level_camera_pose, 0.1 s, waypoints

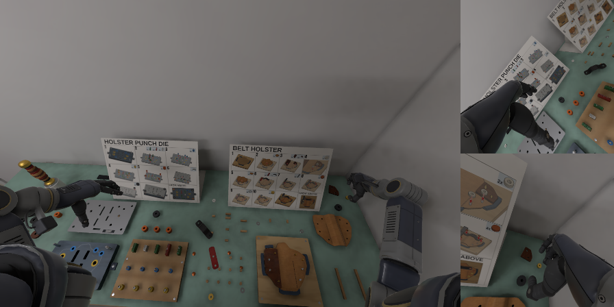R 496 640 365, -13 99 5, 36 0 93, 35, tips 16 12 111, 15 81 113, 6 43 74, -10 40 66, -21 39 59. L -401 513 236, 0 100 0, -46 0 -89, 96, tips 15 12 123, 21 -106 124, 4 -106 125, -13 -107 122, -28 -104 102. Base. Head 3 48. Camera 768, 0 74 67, 100 0 0
R624660341487599505536500593035t500500500i500500500m500500500r500500500l500500500 L400628309500600500454500411096t500500500i500500500m500500500r500500500l500500500 B500500500 E500500

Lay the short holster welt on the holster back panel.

R628673358487599505536500593035 L400628309500600500454501411096 E501500
